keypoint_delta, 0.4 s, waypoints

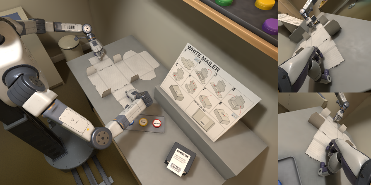R -50 997 617, -7 99 12, -55 -14 82, 30, tips 16 15 107, 16 78 108, 6 43 75, -10 41 66, -22 40 59. L -321 997 1012, 8 99 -11, -56 13 82, 30, tips 16 -16 107, 16 -78 108, 6 -44 74, -10 -40 66, -22 -39 59. Base. Camera 997, 0 82 57, 100 0 0

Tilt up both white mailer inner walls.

R499491502496499504501500496t500501500i500499500m500499499r500500500l500500500 L502490498502499495497500502t500499499i500500500m500500500l501500499 B500500500
